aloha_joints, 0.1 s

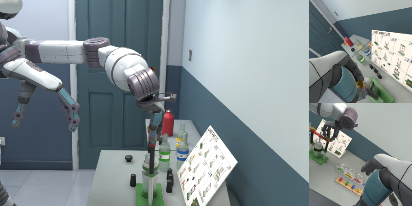R joints -1 65 59 129 79 -97 17, 432 -543 444, 0 0 -100, 100 0 0, 119, tips 21 -14 152, 30 130 154, 6 130 155. L joints 113 -15 -102 55 79 -112 141, 738 -240 293, 0 0 -100, -27 -96 0, 20, tips 22 -37 153, 29 -76 154, 6 -80 154. Torso joints 510. Base. Camera 658 -1318 702, 7 97 -25, 100 -6 4
[1.979, -0.266, -1.774, 0.964, 1.372, -1.951, 2.459, 0.17, 0.022, -0.037, 0.153, 0.029, -0.076, 0.154, 0.006, -0.080, 0.154, -0.026, 1.130, 1.023, 2.253, 1.377, -1.700, 0.294, 1.00, 0.021, -0.014, 0.152, 0.030, 0.130, 0.154, 0.006, 0.130, 0.155, 0.510, 0.000, 0.000, 0.000]

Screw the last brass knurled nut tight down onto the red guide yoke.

[1.979, -0.154, -1.737, 1.205, 1.193, -1.828, 2.193, 0.04, 0.022, -0.048, 0.150, 0.030, -0.070, 0.152, 0.006, -0.077, 0.153, -0.025, 1.132, 1.023, 2.254, 1.378, -1.701, 0.296, 1.00, 0.021, -0.014, 0.152, 0.030, 0.130, 0.154, 0.006, 0.130, 0.155, 0.510, 0.000, 0.000, 0.000]
